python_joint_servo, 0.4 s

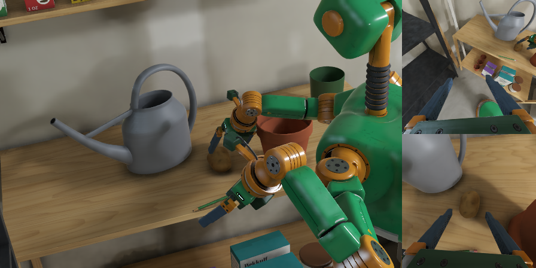R joints 48 27 -42 76 -158 80 74, 528 -236 85, 49 -22 -84, -66 -73 -19, 80. L joints 96 125 -47 144 -61 78 20, 267 271 327, 66 -15 -73, -15 -99 7, 80. Torso joints 882. Camera -239 1122 1110, 45 -72 -53, -87 -48 -9
right.servo_j([0.833, 0.472, -0.741, 1.321, -2.763, 1.402, 1.288])
right.gripper.move(0.080)
left.servo_j([1.683, 2.173, -0.813, 2.513, -1.059, 1.361, 0.353])
left.gripper.move(0.080)
torso.move(0.882)

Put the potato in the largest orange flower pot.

right.servo_j([0.935, 0.418, -0.770, 0.916, -2.599, 1.147, 1.119])
left.servo_j([1.683, 2.172, -0.812, 2.510, -1.059, 1.362, 0.352])
